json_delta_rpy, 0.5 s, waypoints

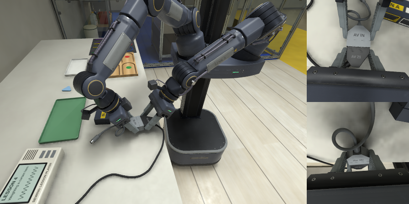R 480 -448 835, -15 47 -87, -96 -30 0, 53. L 464 -399 832, 18 -59 -79, -96 -29 0, 51. Camera 890 -399 1284, -76 5 -64, 4 100 2

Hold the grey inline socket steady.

{"right": {"position": {"x": -1.5, "y": 7.2, "z": -0.3}, "rotation": {"roll": 1.7, "pitch": 0.9, "yaw": 0.5}, "grip": 0.39}, "left": {"position": {"x": 1.6, "y": -2.8, "z": 1.0}, "rotation": {"roll": -0.4, "pitch": -0.2, "yaw": 0.5}, "grip": 0.37}}
